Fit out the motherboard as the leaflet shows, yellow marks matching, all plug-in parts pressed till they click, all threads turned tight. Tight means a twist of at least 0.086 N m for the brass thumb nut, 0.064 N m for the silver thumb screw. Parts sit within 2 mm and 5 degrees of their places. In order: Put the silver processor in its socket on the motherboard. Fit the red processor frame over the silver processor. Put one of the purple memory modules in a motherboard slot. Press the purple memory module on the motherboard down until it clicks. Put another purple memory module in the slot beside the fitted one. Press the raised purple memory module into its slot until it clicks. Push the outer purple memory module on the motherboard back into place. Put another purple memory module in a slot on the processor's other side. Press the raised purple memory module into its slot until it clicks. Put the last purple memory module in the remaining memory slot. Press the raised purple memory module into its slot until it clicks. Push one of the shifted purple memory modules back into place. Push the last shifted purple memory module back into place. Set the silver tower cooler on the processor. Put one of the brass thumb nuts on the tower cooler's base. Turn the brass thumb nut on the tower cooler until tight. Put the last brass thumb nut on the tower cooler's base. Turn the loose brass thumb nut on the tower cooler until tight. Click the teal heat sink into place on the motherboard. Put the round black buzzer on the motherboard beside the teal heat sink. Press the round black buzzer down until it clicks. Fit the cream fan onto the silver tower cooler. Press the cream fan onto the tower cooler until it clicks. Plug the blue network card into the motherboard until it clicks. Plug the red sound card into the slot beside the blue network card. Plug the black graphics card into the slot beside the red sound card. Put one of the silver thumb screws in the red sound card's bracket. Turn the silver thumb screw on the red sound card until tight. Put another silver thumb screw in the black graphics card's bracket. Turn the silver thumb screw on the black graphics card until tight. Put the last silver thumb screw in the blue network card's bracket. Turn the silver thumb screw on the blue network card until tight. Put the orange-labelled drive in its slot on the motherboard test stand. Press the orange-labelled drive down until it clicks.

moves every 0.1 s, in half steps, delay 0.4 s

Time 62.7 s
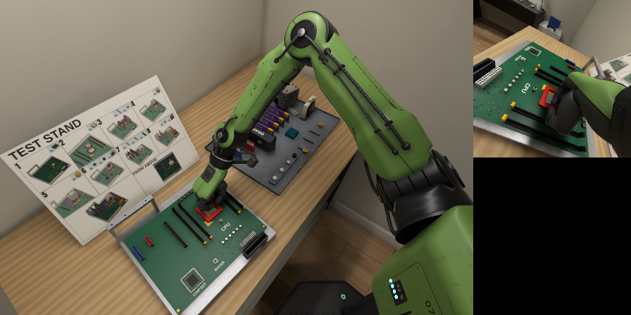C551 R481678349509599492424502435000t518535606i519554608m506544566r490542558e536574387

Rt500495501i499505500
Rt500496500i499509500m500500502r500499503
Rt500498500i499509500r500499505
Ri499508500m500500506r500499505
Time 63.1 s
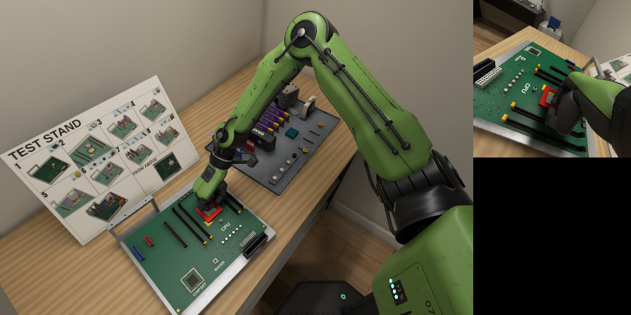C551 R481678349509599492424502435000t518534606i519555608m506544566r490542558e536574387

Rm500500506r500499504
Rm500500505r500499503
R500498500498500500500r500500502
R500496500496498500500i500499501m500500501
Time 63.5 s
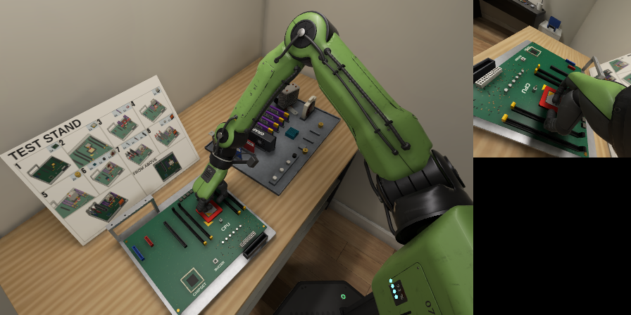C551 R481678349509599492424502435009t518530607i518564607m506544567r490541561e536574387

R498492500494498500500i500497501
R498484500492496498500i500497500
R498468500488492495500i500497500
R500458500484490493500
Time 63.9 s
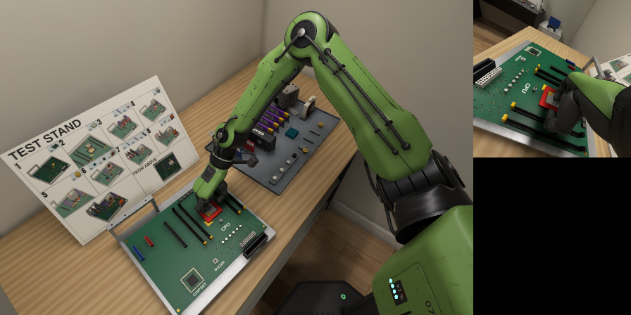C551 R481678349509599491424501435011t518529607i517568607m506544573r490540565e536574387

R500470500488492495500
R502488500
hold
R500500500
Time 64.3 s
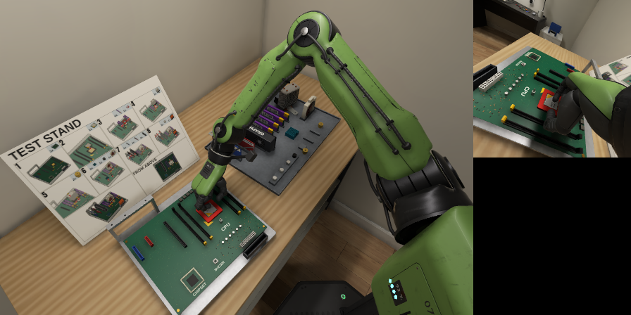C551 R480674348511598486427499432010t518529607i517565608m506544574r490540566e538574388

hold
Rt500498504i500504506m499500505
Rt500487514i500517515m499504522
Rt501473517i502530516m498526543
Rt499465511i505533508m500552543
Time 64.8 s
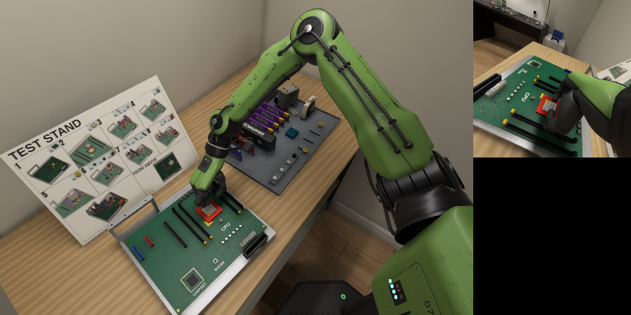C551 R480670348514597481429496430009t518530607i517564608m506544574r490540566e539573388

Rt499472503i505519501m500555526
Rt497485499i504509499m502534507
Rt498494499i502504499m501516500
hold
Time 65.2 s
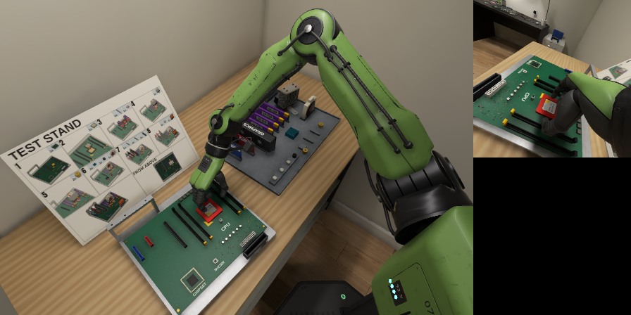C551 R481670348514597481429496430049t518510623i518590626m504557610r490540566e539573388

Ri501501500
R500494500
R500488500e500488500
R500478500e500480500
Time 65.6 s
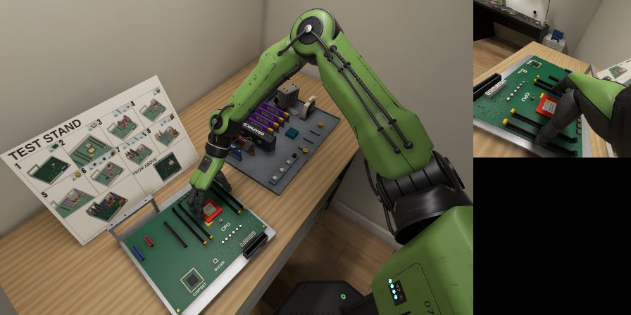C551 R481670348514597481429496430096t515488623i523604625m506604625r490540566e539573388

R500470500e500472500
R500462500e500462500
R502456500e500458500
R502450498e502454500
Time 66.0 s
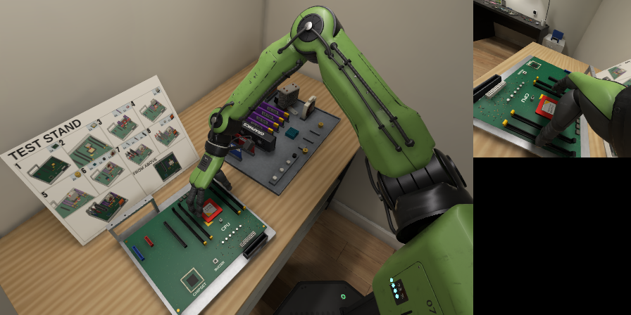C551 R480668348514597481429496430096t515488623i524606624m506606625r490540566e539572388

R502442500e502452500
R502444500e500452500
R502452500e500454500
R504452500e500454500
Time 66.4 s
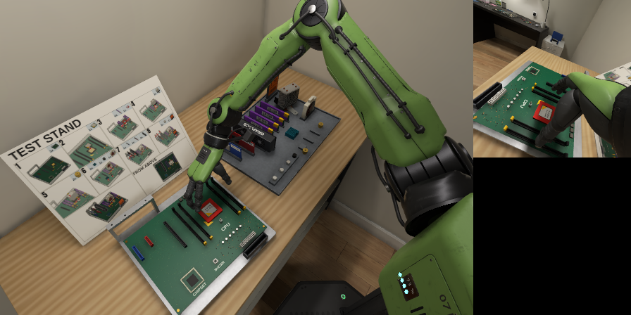C551 R480660348514597481429496430096t515488623i524606624m506606625r490540566e539564388

R504452500e500456500
R502452500e500456500
R504454500e500456500
R504452500e500456500
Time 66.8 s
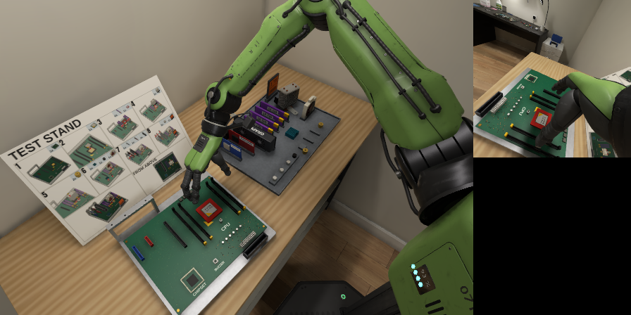C551 R480649348514597480429496430096t515488623i524606624m506606625r490540566e539554388

R502452500e500456500
R502452500e500454500
R502452500e500454500
R502452500e500456500
